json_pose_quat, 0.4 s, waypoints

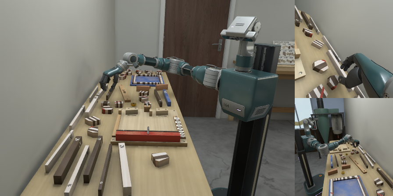R 531 -498 926, 27 3 -96, 96 7 28, 22, tips 15 28 124, 23 65 125, 7 65 125, -10 41 66, -21 39 60. Base. Camera 1009 742 1316, -49 -82 -32, -86 50 3
{"arm": {"position": [0.531, -0.498, 0.926], "rotation": [0.092, 0.672, 0.727, 0.104], "gripper": 0.022, "thumb": [0.015, 0.028, 0.124], "index": [0.023, 0.065, 0.125], "middle": [0.007, 0.065, 0.125], "ring": [-0.010, 0.041, 0.066], "little": [-0.021, 0.039, 0.060]}, "base": [0.000, 0.000, 0.000]}

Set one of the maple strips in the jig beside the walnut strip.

{"arm": {"position": [0.521, -0.647, 0.926], "rotation": [0.103, 0.783, 0.608, 0.078], "thumb": [0.015, 0.029, 0.124], "middle": [0.007, 0.066, 0.125], "ring": [-0.010, 0.040, 0.065]}}
